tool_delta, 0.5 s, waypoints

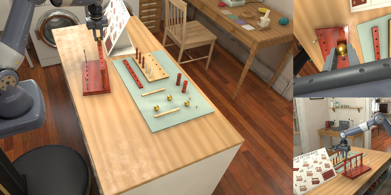R -241 706 1160, 0 100 -1, 92 0 38, 25. Base. Camera 891, 3 71 70, 100 -4 0

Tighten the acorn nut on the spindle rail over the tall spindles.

R500501500500500625475 B500500500
